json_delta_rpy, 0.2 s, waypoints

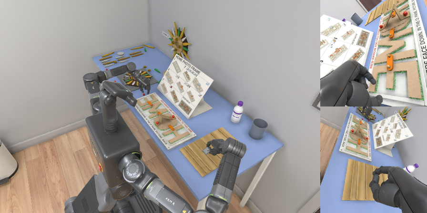R 402 -290 205, 0 0 -100, 42 91 0, 0, tips 33 78 94, 29 109 121, 5 40 64, -10 38 59, -22 38 55. L 431 495 73, 9 0 -100, -56 83 -5, 15, tips 15 -26 124, 15 -69 125, 6 -43 74, -10 -40 66, -22 -39 59. Base. Camera -142 -688 1068, 39 65 -66, 86 -51 0

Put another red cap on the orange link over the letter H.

{"right": {"position": {"x": 0.1, "y": 0.0, "z": -0.1}, "thumb": {"thumb_x": 0.6, "thumb_y": -0.6, "thumb_z": -0.2}, "index": {"index_x": 0.2, "index_y": -0.5, "index_z": 0.3}, "middle": {"middle_x": 0.0, "middle_y": 0.0, "middle_z": -0.1}, "ring": {"ring_x": 0.0, "ring_y": -0.2, "ring_z": 0.2}, "little": {"little_x": 0.2, "little_y": 0.0, "little_z": 0.0}}, "left": {"position": {"x": 9.0, "y": 33.5, "z": -2.0}, "rotation": {"roll": 0.0, "pitch": 3.4, "yaw": 6.9}, "thumb": {"thumb_x": 0.1, "thumb_y": 0.2, "thumb_z": 0.0}, "index": {"index_x": -0.1, "index_y": -0.4, "index_z": 0.0}, "middle": {"middle_x": -0.1, "middle_y": 0.0, "middle_z": -0.2}, "ring": {"ring_x": -0.1, "ring_y": -0.4, "ring_z": -0.4}, "little": {"little_x": 0.5, "little_y": 0.0, "little_z": -0.6}}, "base": {"forward": 0.0, "left": -0.1, "turn_left": 0.0}}
